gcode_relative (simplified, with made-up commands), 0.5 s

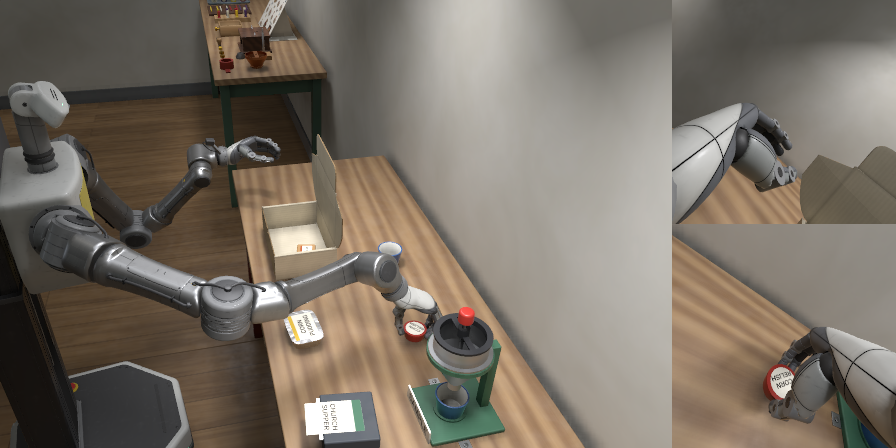R 818 -505 833, 0 0 -100, 96 -26 0, 49, tips 13 17 134, 25 82 136, 6 83 135, -11 77 131. L 684 210 1001, 70 -70 -16, -71 -66 -23, 25, tips 15 -30 134, 25 -71 135, 7 -72 136, -11 -72 131. Base. Camera 220 -1410 1832, 33 77 -55, 92 -38 1

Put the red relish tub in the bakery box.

T1 G91 G1 X-36.9 Y47.9 Z46.5 A-0.1 B-0.1 C14.8 S34.2
T1 M100 (thumb) 0.0 -0.2 -0.9
T2 G91 G1 X0.0 Y0.0 Z0.0 A0.0 B0.0 C0.0 S25.2
